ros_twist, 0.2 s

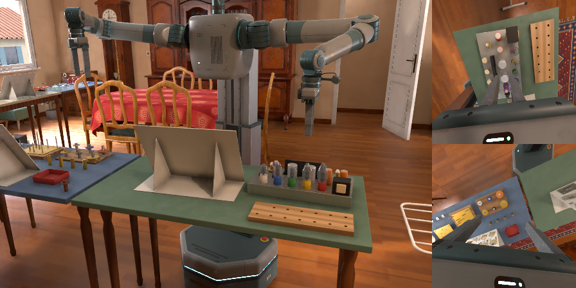R 519 -460 1237, 0 0 -100, 26 97 0, 128. L 295 570 1047, 0 0 -100, 97 23 0, 26. Base. Camera 1523 1029 1394, -78 -56 -29, -58 81 -2

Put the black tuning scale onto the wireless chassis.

finished: true
